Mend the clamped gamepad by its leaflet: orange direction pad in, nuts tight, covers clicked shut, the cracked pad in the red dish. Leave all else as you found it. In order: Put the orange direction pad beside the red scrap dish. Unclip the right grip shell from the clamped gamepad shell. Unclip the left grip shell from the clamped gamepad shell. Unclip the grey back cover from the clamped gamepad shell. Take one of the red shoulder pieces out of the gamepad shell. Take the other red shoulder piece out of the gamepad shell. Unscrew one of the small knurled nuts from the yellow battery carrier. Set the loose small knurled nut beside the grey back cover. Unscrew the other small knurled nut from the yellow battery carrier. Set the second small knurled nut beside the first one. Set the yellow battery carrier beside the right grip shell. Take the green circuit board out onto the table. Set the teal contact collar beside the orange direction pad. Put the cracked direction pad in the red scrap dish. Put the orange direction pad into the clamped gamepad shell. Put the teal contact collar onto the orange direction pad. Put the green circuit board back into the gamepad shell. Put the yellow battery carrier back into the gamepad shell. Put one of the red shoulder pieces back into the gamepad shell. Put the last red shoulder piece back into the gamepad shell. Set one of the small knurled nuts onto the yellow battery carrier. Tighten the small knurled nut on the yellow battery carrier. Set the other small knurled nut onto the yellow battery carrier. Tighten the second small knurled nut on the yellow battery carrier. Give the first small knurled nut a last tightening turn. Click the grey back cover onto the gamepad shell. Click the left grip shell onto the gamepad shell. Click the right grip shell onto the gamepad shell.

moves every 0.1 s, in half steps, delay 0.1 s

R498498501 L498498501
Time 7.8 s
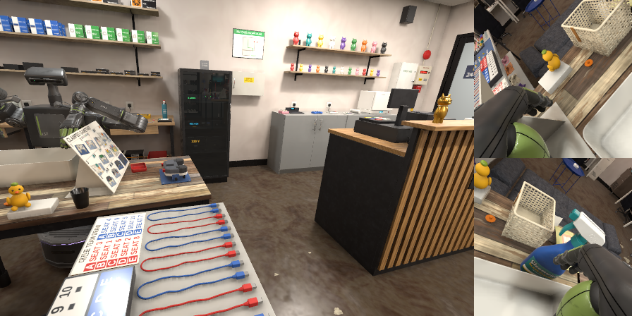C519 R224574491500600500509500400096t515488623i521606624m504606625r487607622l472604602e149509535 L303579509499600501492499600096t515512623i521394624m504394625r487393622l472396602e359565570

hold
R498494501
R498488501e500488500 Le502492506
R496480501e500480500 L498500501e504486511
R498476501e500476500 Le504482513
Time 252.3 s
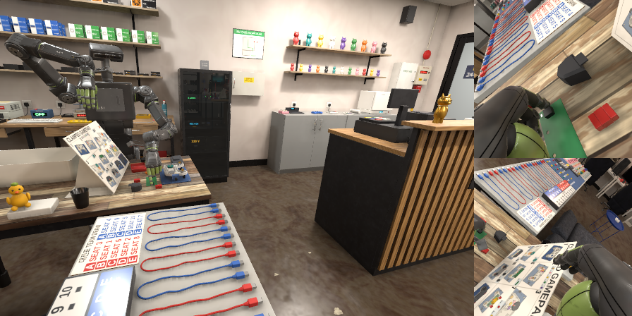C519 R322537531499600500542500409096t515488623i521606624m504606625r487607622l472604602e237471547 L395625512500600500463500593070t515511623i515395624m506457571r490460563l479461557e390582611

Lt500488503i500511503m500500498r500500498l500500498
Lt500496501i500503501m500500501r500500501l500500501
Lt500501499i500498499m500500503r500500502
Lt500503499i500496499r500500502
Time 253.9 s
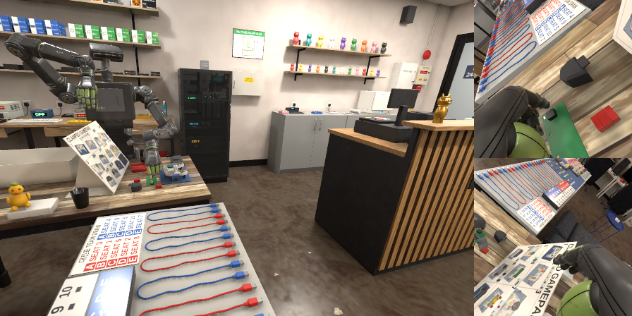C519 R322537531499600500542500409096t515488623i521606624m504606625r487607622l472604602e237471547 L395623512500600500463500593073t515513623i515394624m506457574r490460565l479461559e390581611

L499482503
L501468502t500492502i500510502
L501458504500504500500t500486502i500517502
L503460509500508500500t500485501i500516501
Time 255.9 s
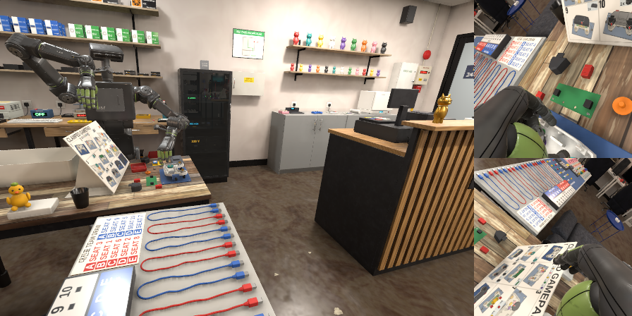C519 R322537531499600500542500409096t515488623i521606624m504606625r487607622l472604602e237471547 L407608533501600500523499597023t515479624i515427625m506457574r490460566l478461560e407572629

L514498529502522499500t500501500
L514500529502522499500
L513504525500520500500
L509508520500516500500
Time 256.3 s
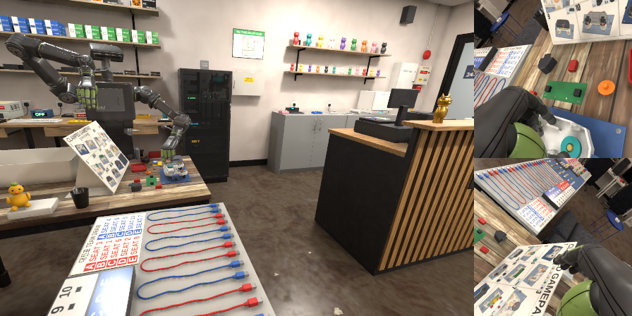C519 R322537531499600500542500409096t515488623i521606624m504606625r487607622l472604602e237471547 L411608539501600501539499592025t515481624i515426626m506457574r490460566l478461560e409570632

L504504511500510500500
hold
L498498501
hold
hold
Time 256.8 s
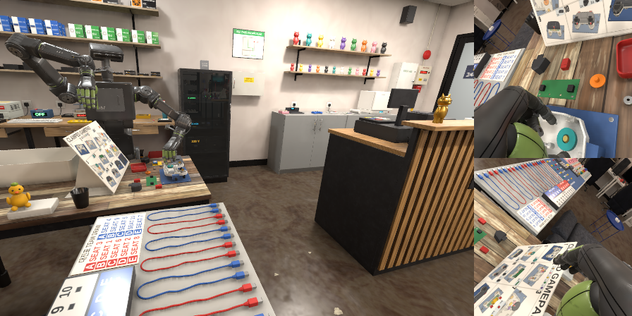C519 R322537531499600500542500409096t515488623i521606624m504606625r487607622l472604602e237471547 L412610541500600500544499590025t515481624i515426626m506457574r490460566l478461560e410570634

L496502501502500499500
L496508501
L496510501
L498510501500502500500
L498510501
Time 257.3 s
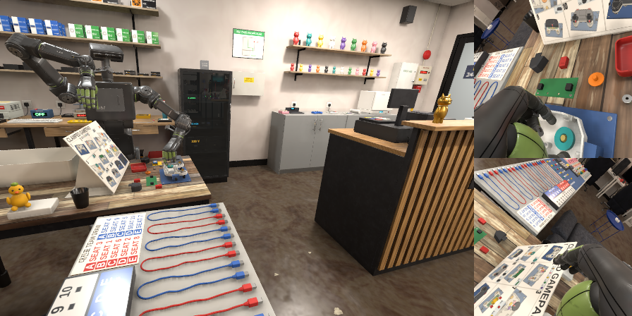C519 R322537531499600500542500409096t515488623i521606624m504606625r487607622l472604602e237471547 L412611541501600501544499590025t515481624i515426626m506457574r490460566l478461560e409570633

L498510501
L496508501
L496504501
hold
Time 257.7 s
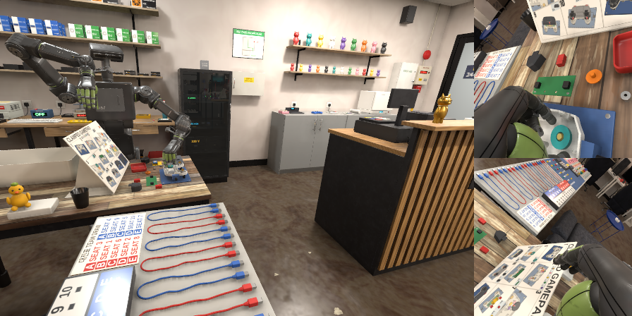C519 R322537531499600500542500409096t515488623i521606624m504606625r487607622l472604602e237471547 L412614541500600501545499589025t515481624i515426626m506457574r490460566l478461560e409571633

L498498501
Lt500494500i500506500
Lt500488500i500512500
Lt500488500i500512500
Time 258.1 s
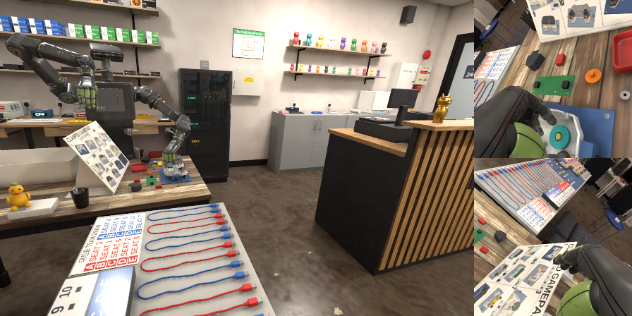C519 R322537531499600500542500409096t515488623i521606624m504606625r487607622l472604602e237471547 L412614541500600501545499589021t515478624i515428626m506457574r490460566l478461560e409571633

Lt500497500i500502499
Lt501495498i501507497m500500499r500500498l501500499
Lm500500498r500500497l501500497
Lt501493498i501508498m500500497
